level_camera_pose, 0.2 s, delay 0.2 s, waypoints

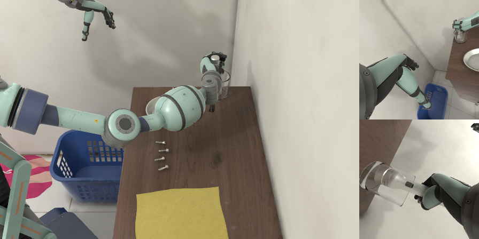R 149 825 1212, 71 16 69, -69 -6 72, 0, tips 14 54 116, 23 54 124, 4 56 124, -12 50 120. L -284 712 1249, 0 100 0, -71 0 -71, 96, tips 15 12 123, 21 -106 124, 4 -106 125, -13 -107 122. Camera 955, -1 67 74, 100 1 0
R537706553571516569431494572000t500500500i500500500m500500500r500500500 L429678562500600500429500429096t500500500i500500500m500500500r500500500

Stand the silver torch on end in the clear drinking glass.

R537706553571515569431495572042t500462508i499523503m500521502r500525502
